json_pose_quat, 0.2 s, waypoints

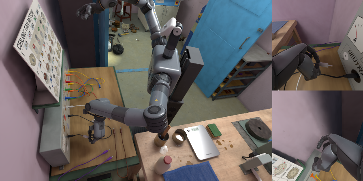R 629 -92 505, 49 66 -57, 67 -71 -24, 18, tips 17 23 107, 26 70 109, 6 44 75, -13 40 66. L 427 470 84, 49 16 -86, 59 -78 19, 0, tips 15 -34 108, 24 -49 109, 6 -45 66, -13 -42 59. Base. Camera 258 825 951, -5 -67 -74, -98 -9 16
{"right": {"position": [0.629, -0.092, 0.505], "rotation": [0.265, -0.842, -0.276, -0.381], "gripper": 0.018, "thumb": [0.017, 0.023, 0.107], "index": [0.026, 0.070, 0.109], "middle": [0.006, 0.044, 0.075], "ring": [-0.013, 0.040, 0.066]}, "left": {"position": [0.427, 0.470, 0.084], "rotation": [0.009, 0.905, 0.329, 0.268], "gripper": 0.000, "thumb": [0.015, -0.034, 0.108], "index": [0.024, -0.049, 0.109], "middle": [0.006, -0.045, 0.066], "ring": [-0.013, -0.042, 0.059]}, "base": [0.000, 0.000, 0.000]}

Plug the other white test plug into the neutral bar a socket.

{"right": {"rotation": [0.265, -0.842, -0.275, -0.380], "thumb": [0.018, 0.023, 0.108], "ring": [-0.013, 0.040, 0.067]}, "left": {"position": [0.452, 0.507, 0.059], "rotation": [0.115, 0.887, 0.344, 0.285], "thumb": [0.018, -0.045, 0.103], "index": [0.023, -0.039, 0.101], "middle": [0.006, -0.045, 0.065], "ring": [-0.013, -0.042, 0.058]}, "base": [0.000, 0.000, 0.001]}
